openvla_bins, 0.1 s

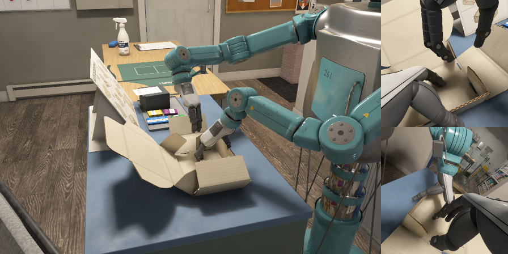R 13 -10 1066, 9 88 47, 23 45 -87, 45, tips 15 16 125, 21 77 126, 4 76 126. L 79 81 1051, 16 64 75, 89 -43 17, 86, tips 15 3 125, 21 -95 127, 5 -100 124. Base. Camera 1430, 0 -89 -45

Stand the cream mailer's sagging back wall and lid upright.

123 127 126 124 122 140 120 128 128 128 128 128 128 128 128 128 128 128 128 128 128 128 191 128 130 128 128 126 128 128 127 128 128 128 128
